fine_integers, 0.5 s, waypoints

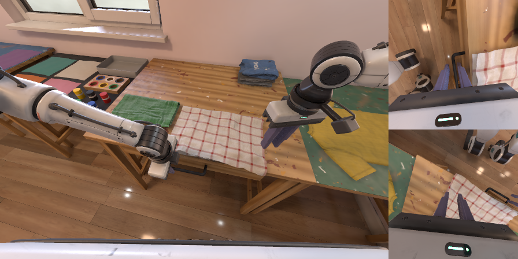R 401 -239 929, 5 -1 -100, -14 99 -2, 28. L 385 92 780, 20 -4 -98, 96 -20 20, 25. Base. Camera 146 1 1304, 63 1 -77, 1 -100 0
40128,-23901,92878,-2104,30847,-240,2764,38452,9156,78024,23072,18835,1960,2493,0,0,0

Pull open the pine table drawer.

41641,-23451,92884,-6653,30134,-418,2764,39297,8687,73991,23067,18732,1958,2193,9,2,-1
